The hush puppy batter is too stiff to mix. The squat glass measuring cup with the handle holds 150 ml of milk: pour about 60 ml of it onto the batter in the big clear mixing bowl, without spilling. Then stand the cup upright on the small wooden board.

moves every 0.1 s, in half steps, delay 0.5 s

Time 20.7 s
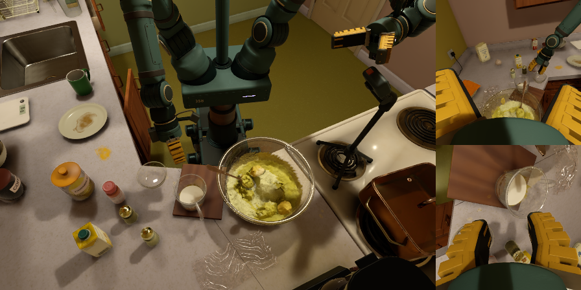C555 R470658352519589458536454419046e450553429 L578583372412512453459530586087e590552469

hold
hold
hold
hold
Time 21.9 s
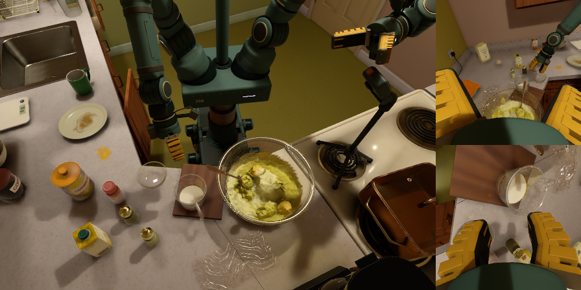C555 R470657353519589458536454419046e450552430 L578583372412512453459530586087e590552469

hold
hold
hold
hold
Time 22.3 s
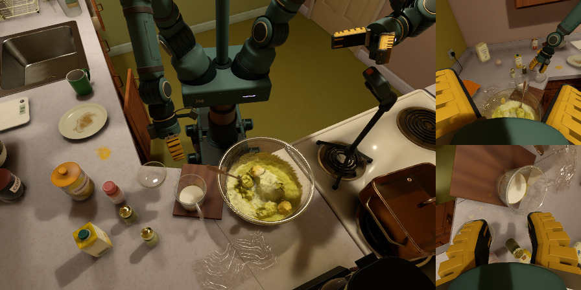C555 R470657353519589458536454419046e450552430 L578583372412512453459530586087e590552469

hold
hold
hold
hold
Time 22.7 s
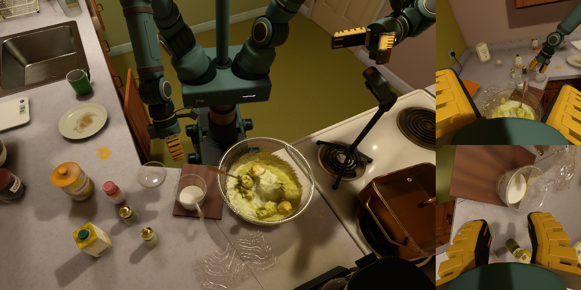C555 R470657353519589458536454419046e450552430 L578583372412512453459530586087e590552469

hold
hold
hold
hold
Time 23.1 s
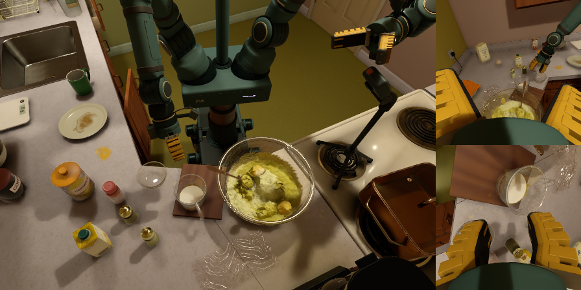C555 R470657353519589458536454419046e450552430 L578583372412512453459530586087e590552469

hold
hold
hold
hold
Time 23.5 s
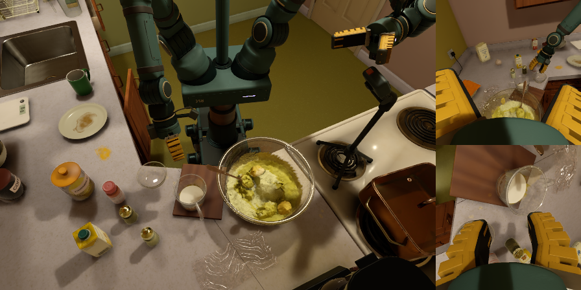C555 R470657353519589458536454419046e450552430 L578583372412512453459530586087e590552469

hold
hold
hold
hold
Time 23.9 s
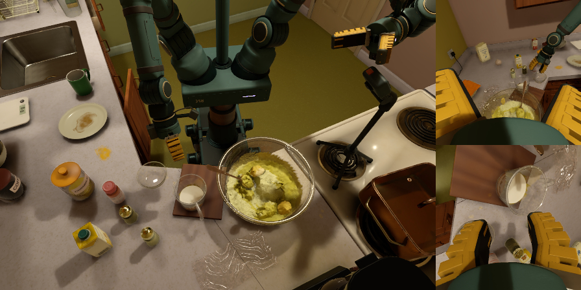C555 R470657353519589458536454419046e450552430 L578583372412512453459530586087e590552469

hold
hold
hold
hold
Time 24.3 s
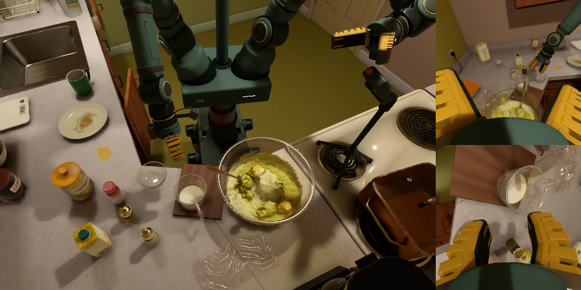C555 R470657353519589458536454419046e450552430 L578583372412512453459530586087e590552469

hold
hold
hold
hold
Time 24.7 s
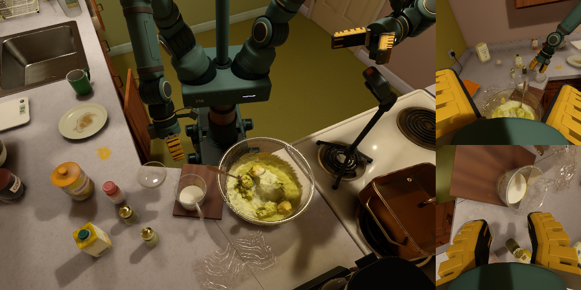C555 R470657353519589458536454419046e450552430 L578583372412512453459530586087e590552469

hold
hold
hold
hold
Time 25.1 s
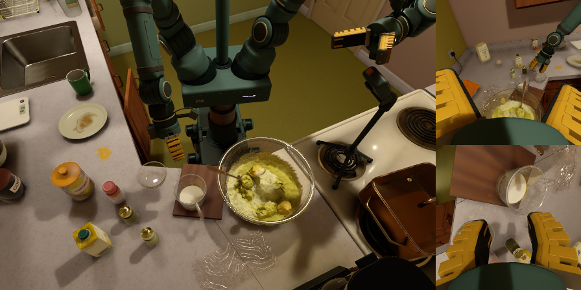C555 R470657353519589458536454419046e450552430 L578583372412512453459530586087e590552469

hold
hold
hold
hold
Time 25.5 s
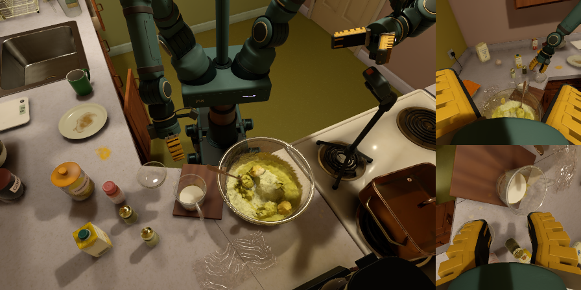C555 R470657353519589458536454419046e450552430 L578583372412512453459530586087e590552469

hold
hold
hold
hold
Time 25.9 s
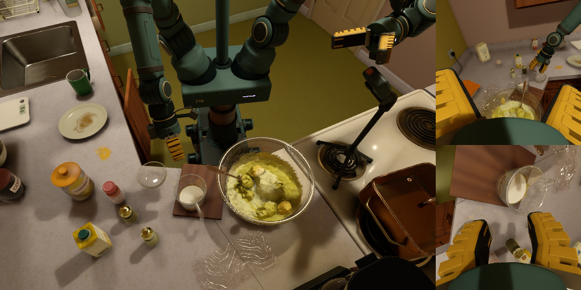C555 R470657353519589458536454419046e450552430 L578583372412512453459530586087e590552469

hold
hold
R503506497
R504512493
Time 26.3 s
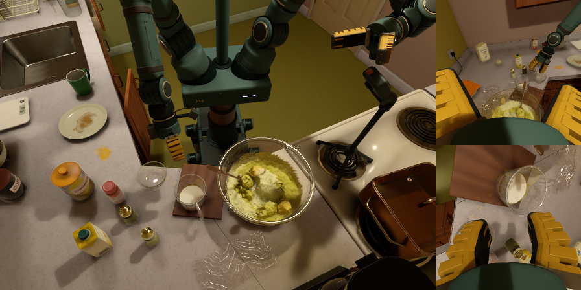C555 R470657353519589458536454419046e450552430 L578583372412512453459530586087e590552469

R506524487
R509536481501500501500
R512550475504498501500
R513560471504496501500
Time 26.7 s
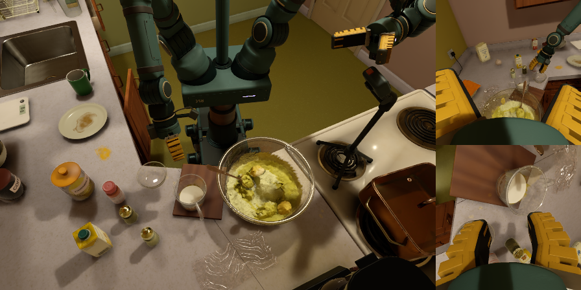C555 R470658352519589458536454419046e451553430 L578583372412512453459530586087e590552469

R511568473504496501500
R510566477504498501500
R508558483
R505544488
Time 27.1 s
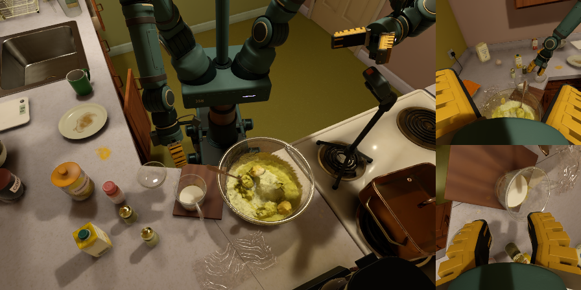C555 R472665349518590459537456418046e452556422 L578583372412512453458530586087e590552469

R504530493
R503518497
R501508499
hold
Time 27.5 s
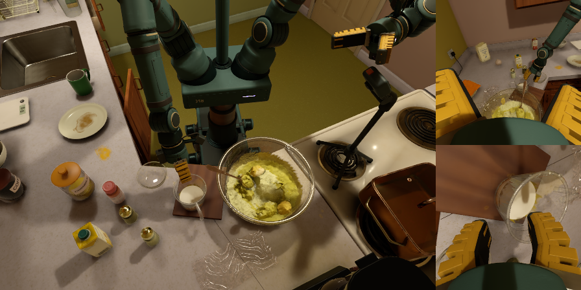C555 R474679343518591463539459418046e453565408 L578583372412512453458530586087e590552469

hold
R499500501500498500460
R500500500500498500460
R500500500500500500460
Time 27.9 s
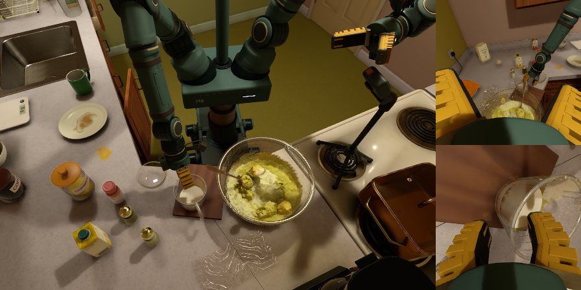C555 R474683342518591462539458418046e453568405 L578583372412512453458530586087e590552469

hold
R500500500500500500468
R500500500
hold
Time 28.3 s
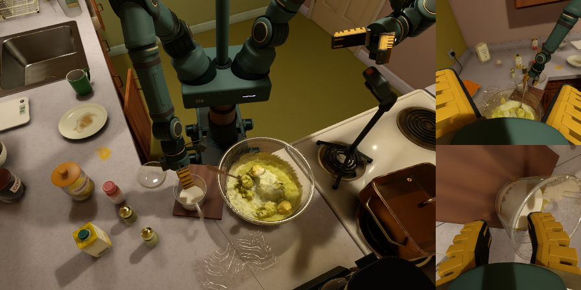C555 R474683342518591462539458418046e452568405 L578583372412512453459530586087e590552469

hold
hold
R500496500
R499488499
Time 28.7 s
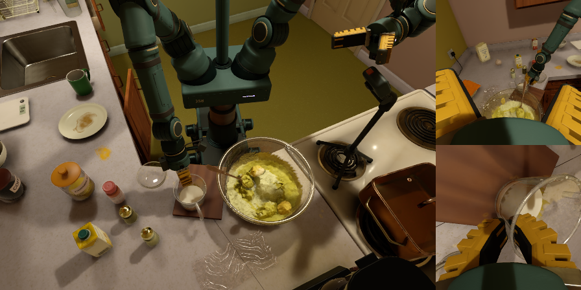C555 R474683342518591462539458418005e452568405 L578583372412512453459530586087e590552469

R498472493496502499500
R495460487494504497500
R494454483494504497500
R492456482494502497500
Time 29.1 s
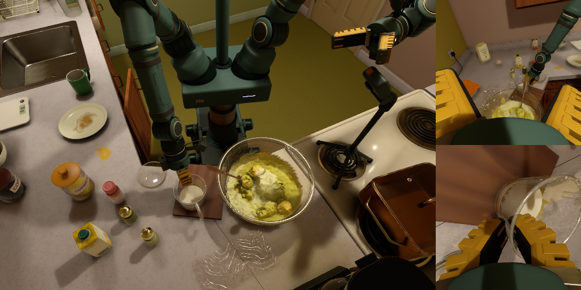C555 R474683342518591463539458418003e453568405 L578583372412512453459530586087e590552469

R495466485496502499500
R497480492
R498488496
hold
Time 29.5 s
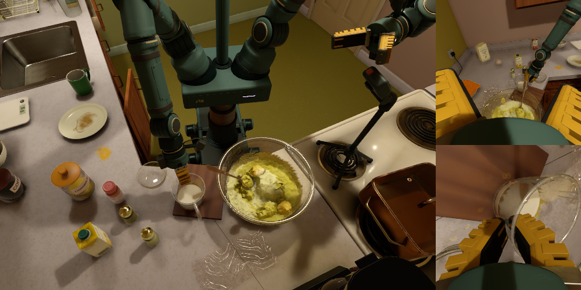C555 R473676340518590460537456418003e453565409 L578583372412512453459530586087e590552469

R500498500496500499500
hold
R500498500499500499500
hold
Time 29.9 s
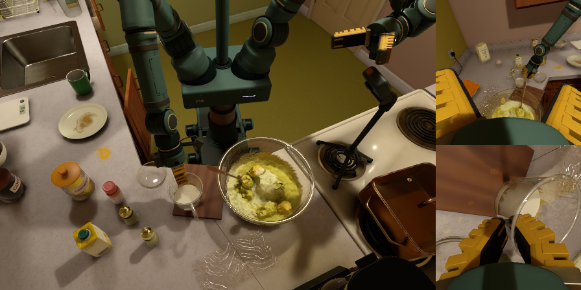C555 R472671338518589459536455418003e453563411 L578583372412512453459530586087e590552469

hold
hold
hold
hold
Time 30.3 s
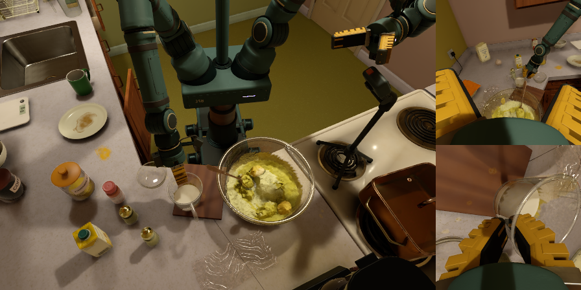C555 R472671338519589458536454419003e453563411 L578583372412512453459530586087e590552469

hold
hold
hold
hold
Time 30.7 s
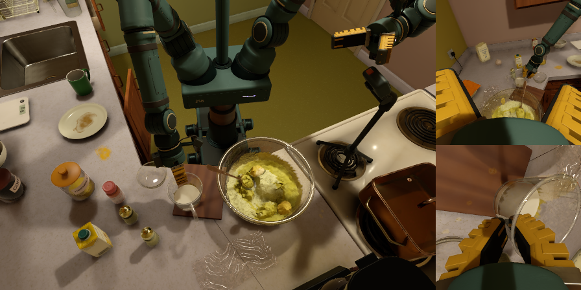C555 R472671338519589458536454419003e453563411 L578583372412512453459530586087e590552469

hold
hold
hold
hold
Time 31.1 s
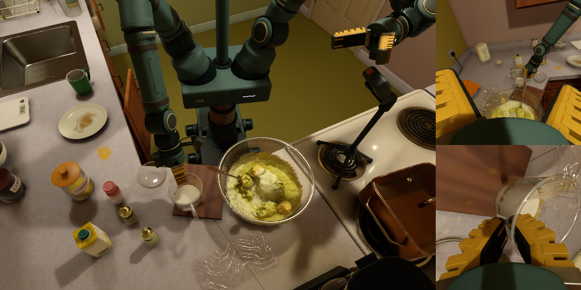C555 R472671338519589458536454419003e453563411 L578583372412512453459530586087e590552469

hold
hold
hold
hold
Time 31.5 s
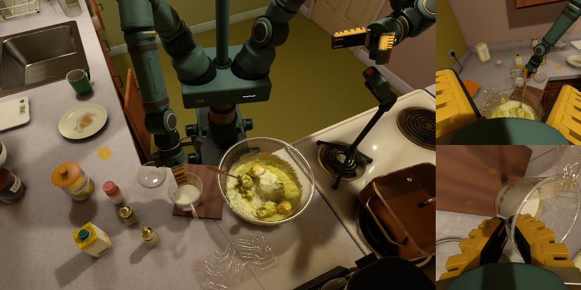C555 R472671338519589458536454419003e453563411 L578583372412512453459530586087e590552469

hold
hold
hold
hold
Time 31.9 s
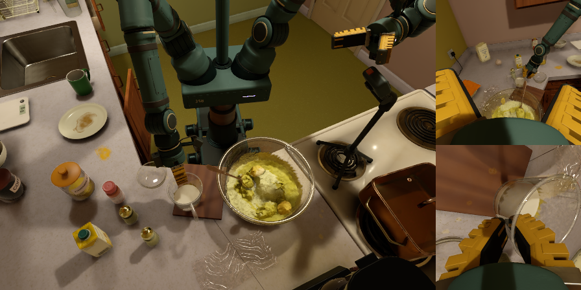C555 R472671338519589458536454419003e453563411 L578583372412512453459530586087e590552469

hold
hold
hold
hold
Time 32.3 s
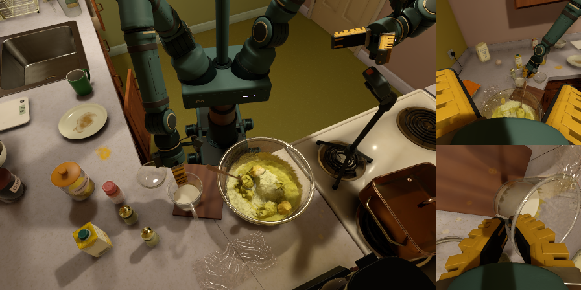C555 R472671338519589458536454419003e453563411 L578583372412512453459530586087e590552469

hold
hold
hold
hold
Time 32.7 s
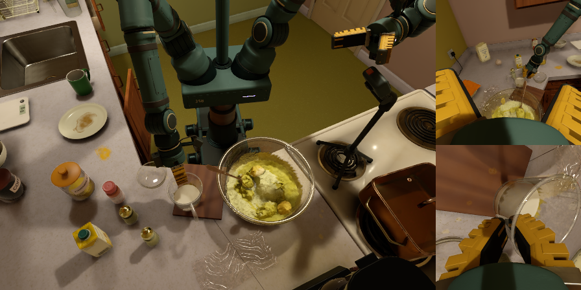C555 R472671338519589458536454419003e453563411 L578583372412512453459530586087e590552469

hold
hold
hold
hold
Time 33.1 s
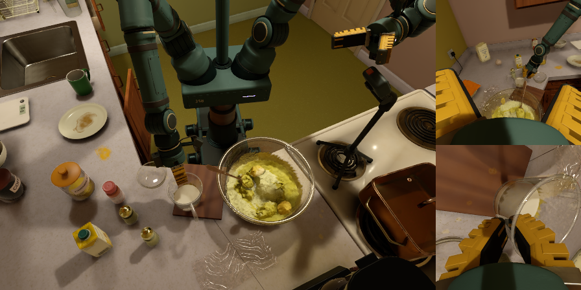C555 R472671338519589458536454419003e453563411 L578583372412512453459530586087e590552469

hold
hold
hold
hold
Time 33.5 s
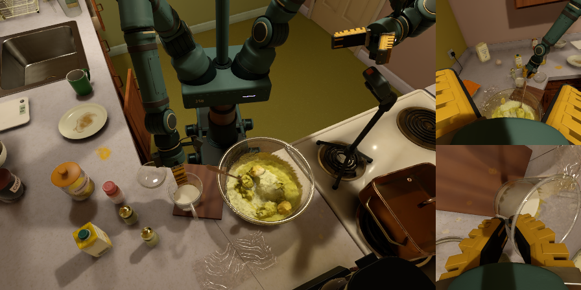C555 R472671338519589458536454419003e453563411 L578583372412512453459530586087e590552469

hold
hold
hold
hold
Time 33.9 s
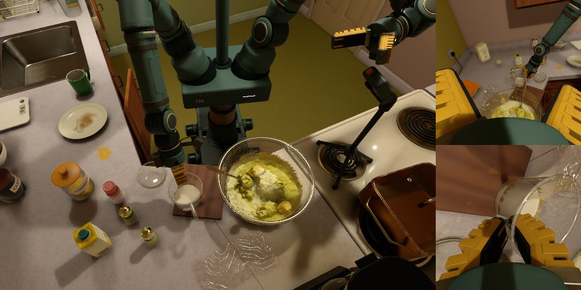C555 R472671338519589458536454419003e453563411 L578583372412512453459530586087e590552469

hold
hold
hold
hold
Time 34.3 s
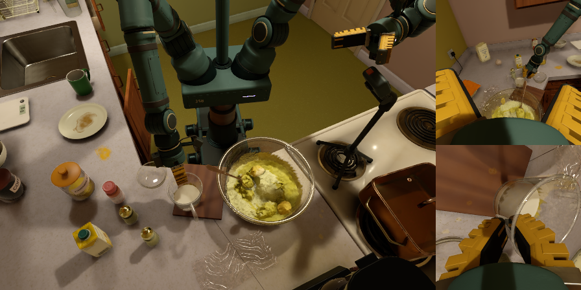C555 R472671338519589458536454419003e453563411 L578583372412512453459530586087e590552469

hold
hold
hold
hold
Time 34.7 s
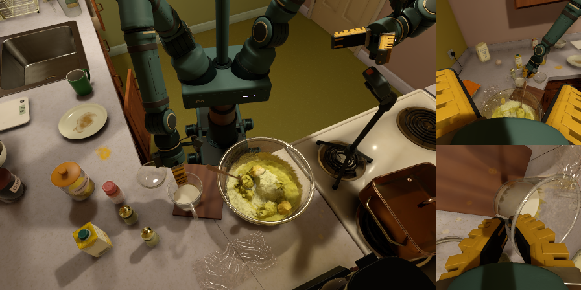C555 R472671338519589458536454419003e453563411 L578583372412512453459530586087e590552469

hold
hold
hold
hold
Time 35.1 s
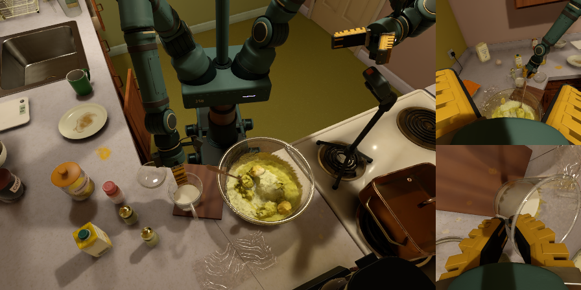C555 R472671338519589458536454419003e453563411 L578583372412512453459530586087e590552469

hold
R498490496
R498480490
R502462480499502499500
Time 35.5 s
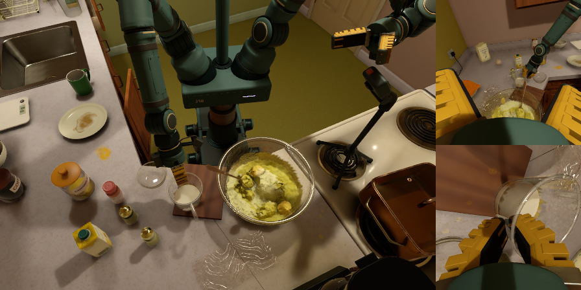C555 R472671338519589458536454419003e453563411 L578583372412512453459530586087e590552469

R507446471
R523434472499504501500
R540430480499504504500
R559430494496504513500e570476534
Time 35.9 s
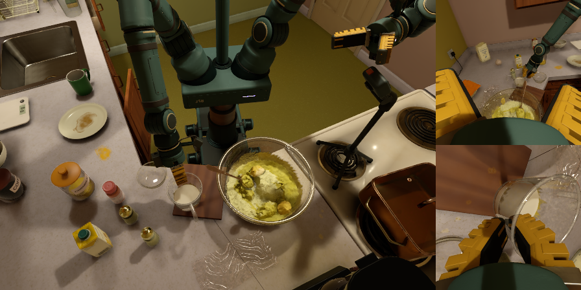C555 R472670337519589458536454419003e453562412 L578583372412512453459530586087e590552469

R571430505495504520500e584476544
R574438516494504527500e602482552
R573444523494504533500e616492557
R576452529495504536500e622502559
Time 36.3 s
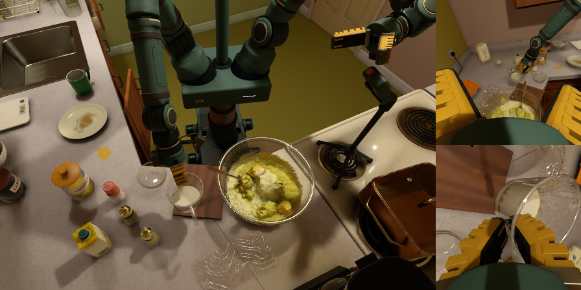C555 R477657331517589458535455418003e461559416 L578583372412512453459530586087e590552469

R577458532493502537500
R578466533493502537500
R577476535495502538500
R574488535496502537500
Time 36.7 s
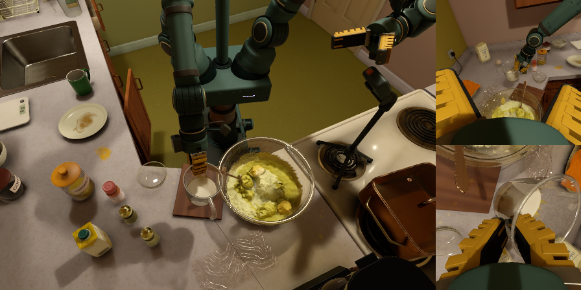C555 R492644334499589455540459418003e482555427 L578583372412512453459530586087e590552469

R570502534496502537500
R562518530495500536500
R556530524495500536500
R543538518496500531500
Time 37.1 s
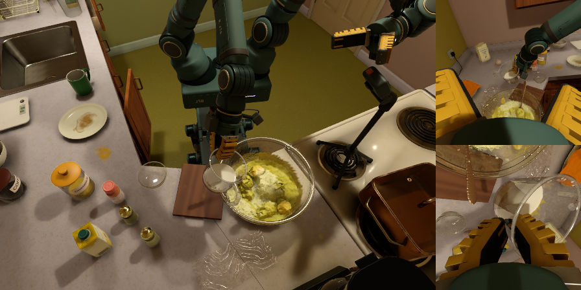C555 R508637341474584452548468418003e506559439 L578583372412512453459530586087e590552469

R532540513497500527500
R520538510497498524500
R515534508498498520500
R512528505496500516500
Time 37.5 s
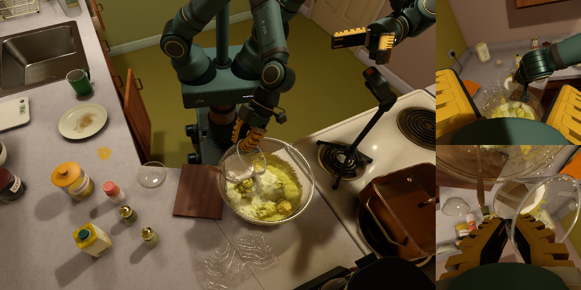C555 R521640348452572450555480419003e526572448 L578583372412512453459530586087e590552469

R509526502498500514500
R509524502498500514500
R507520501498500514500
R507516501496500516500
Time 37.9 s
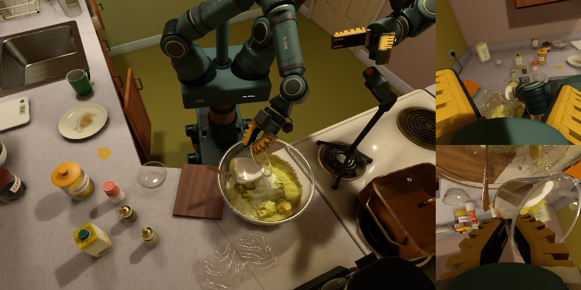C555 R527648350441562449558489419003e537583450 L578583372412512453459530586087e590552469

R506510500498500514500
R504506501498500511500
R504500501498500509500
hold
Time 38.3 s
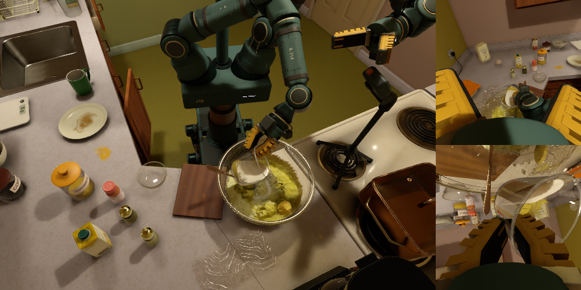C555 R529654350434555448559495419003e542591450 L578583372412512453459530586087e590552469

hold
hold
hold
hold
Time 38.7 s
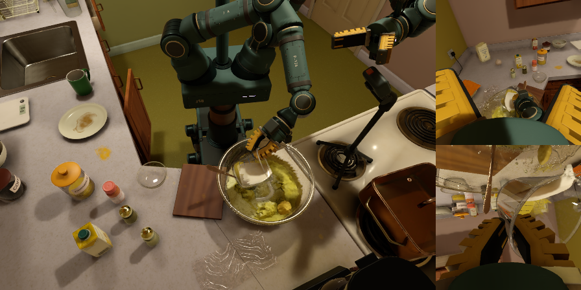C555 R530655350430548448559499419003e545596450 L578583372412512453459530586087e590552469

hold
hold
hold
hold
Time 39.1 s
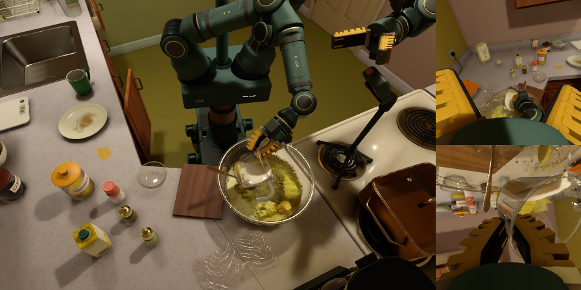C555 R530655350430548448559499419003e545597450 L578583372412512453459530586087e590552469

R500500500499500501500
hold
hold
hold
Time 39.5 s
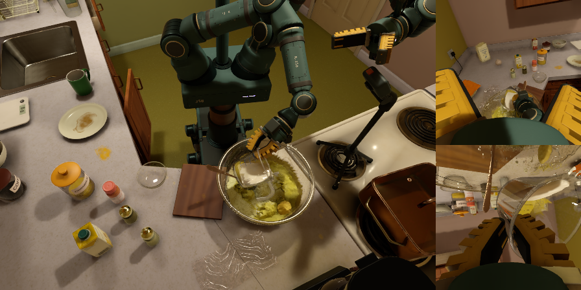C555 R530655350430548448559499419003e545596450 L578583372412512453459530586087e590552469

R499498501500500497500
R497496500498500493500
R494488500499500486500
R492478500500500479500
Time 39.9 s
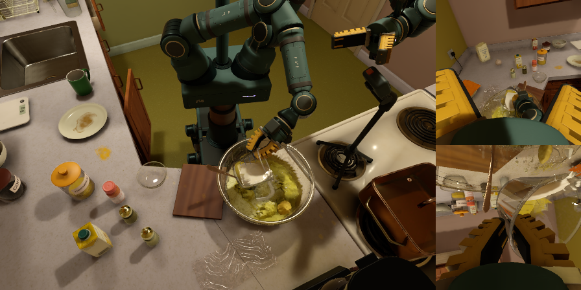C555 R530655350429547448559499419003e545597450 L578583372412512453459530586087e590552469

R486460498503500473500
R478444494501500469500
R471438490501500466500
R464442486503500464500
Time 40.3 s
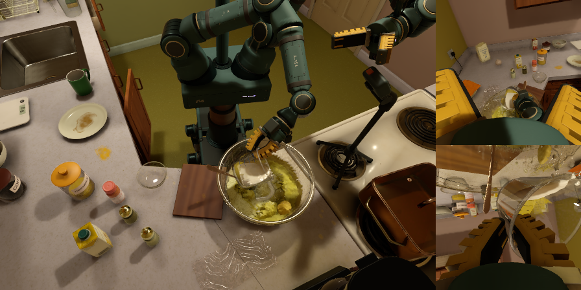C555 R529655350432551448559496419003e543594450 L578583372412512453459530586087e590552469

R455452481503500464500
R446462476503500464500
R439480472503500464500
R433494469503500464500
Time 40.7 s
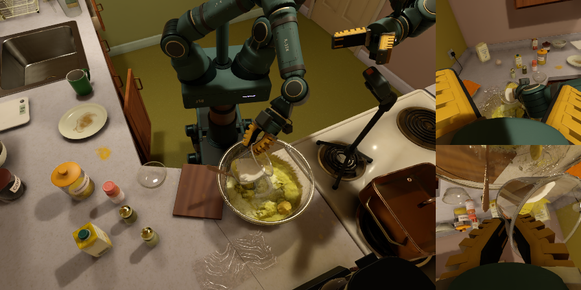C555 R525644349446567449557485419003e533578449 L578583372412512453459530586087e590552469

R429508468503500464500
R425518467503498464500
R425528467503498464500
R428534469504498466500
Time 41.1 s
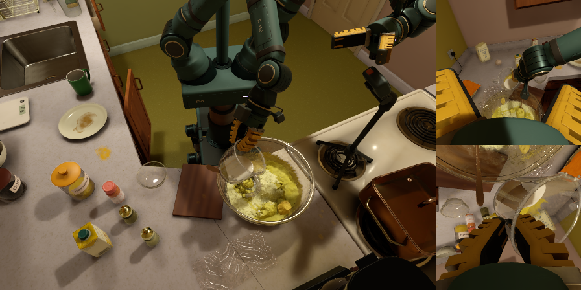C555 R514637344465580451552473419003e515563443 L578583372412512453459530586087e590552469

R429542474504498469500
R431546478504496469500
R431552483503496473500
R430556488502496477500
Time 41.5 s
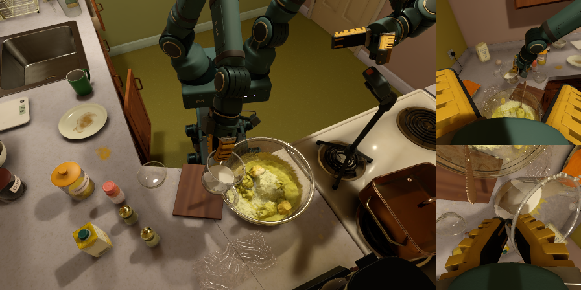C555 R498641337488588454544463418003e493556432 L578583372412512453458530586087e590552469

R442562501502496486500
R452568514503496494500
R475574531501496499500
R489580544500496500500
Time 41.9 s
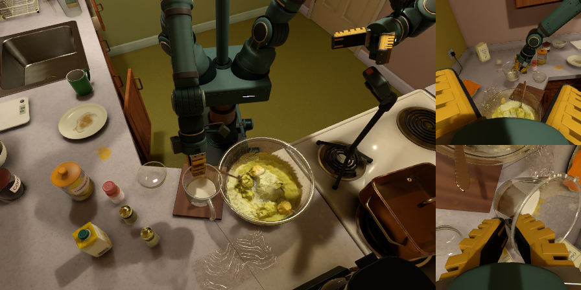C555 R483651332509590457537457418003e469557420 L578583372412512453458530586087e590552469

R502572542
R507562536
R508546524
R506534514
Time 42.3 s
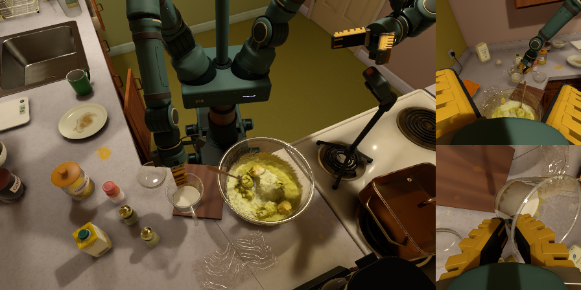C555 R473666334516590459536456418003e456561413 L578583372412512453459530586087e590552469

R505522507
R500516503
R500508500
hold
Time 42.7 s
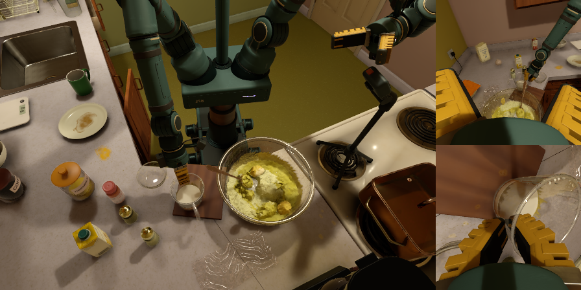C555 R474679341516590459537456418003e454566408 L578583372412512453459530586087e590552469

hold
hold
hold
hold
